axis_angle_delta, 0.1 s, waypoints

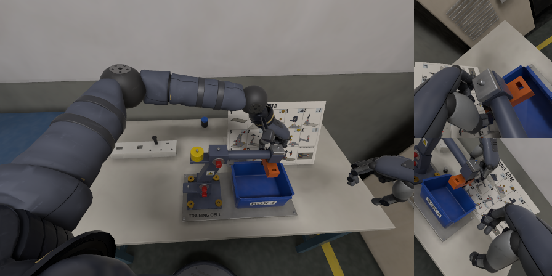R 431 -280 313, 0 0 -100, 71 71 0, 41, tips 15 18 124, 23 75 125, 6 75 126, -10 40 66, -21 39 60. L 535 -55 248, -2 5 -100, -38 92 5, 19, tips 16 -23 124, 15 -70 126, 7 -44 68, -10 -41 60, -22 -41 54. Base. Head 19 48. Camera 124 26 718, 63 22 -75, 33 -94 0

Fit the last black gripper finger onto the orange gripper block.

right position: 0.0 0.0 -0.1; rotation: 0.62 -0.78 0.06 0.2; gripper: 4.2; thumb: 0.1 0.0 0.0; index: 0.1 0.0 0.0; middle: 0.0 0.0 0.0; ring: 0.0 0.0 0.1; little: 0.1 0.0 -0.1
left position: 0.0 0.0 0.0; gripper: 2.0; thumb: -0.1 0.0 0.0; index: 0.0 0.0 0.0; middle: 0.0 -0.1 0.3; ring: 0.0 0.0 0.3; little: 0.1 0.1 0.2
base: 0.0 0.0 0.0
head: -0.9 -0.3
